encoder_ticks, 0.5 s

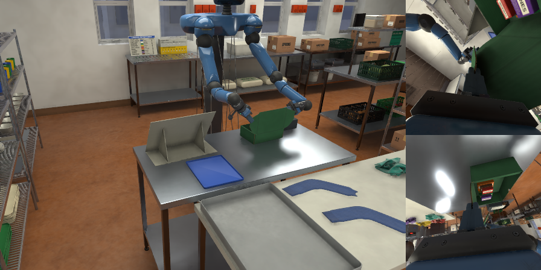R joints 10 34 67 43 -106 -88, 620 -167 192, -2 67 -75, -100 2 4, 2. L joints 13 39 30 85 -103 -72, 606 114 208, -2 -100 0, 77 -1 -63, 2. Torso joints 829. Base. Camera 2038 -1325 927, -79 45 -42, 49 87 2
2166,2437,2811,2535,839,1047,2,2195,2497,2389,3014,878,1229,2,829,0,0,2048

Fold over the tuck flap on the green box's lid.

2166,2438,2808,2534,841,1045,0,2197,2440,2521,3033,866,1619,0,828,0,0,2048
